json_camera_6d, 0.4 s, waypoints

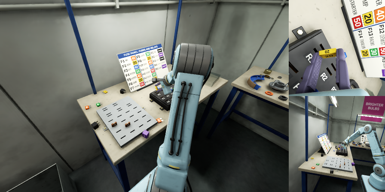R 85 -67 829, -55 25 79, -31 -95 9, 28. Base. Head -38 38. Camera 562, 0 -78 -62
{"arm": {"position": [0.085, -0.067, 0.829], "rotation": [-0.773, 0.196, -0.603, -0.309, -0.947, 0.088], "gripper": 0.028}, "base": [0.000, 0.000, 0.000], "head": [-0.670, 0.670]}

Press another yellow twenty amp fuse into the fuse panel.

{"arm": {"position": [0.134, -0.058, 0.816], "rotation": [-0.726, -0.515, -0.456, 0.369, -0.851, 0.373], "gripper": 0.000}, "base": [0.000, 0.000, 0.000], "head": [-0.670, 0.670]}
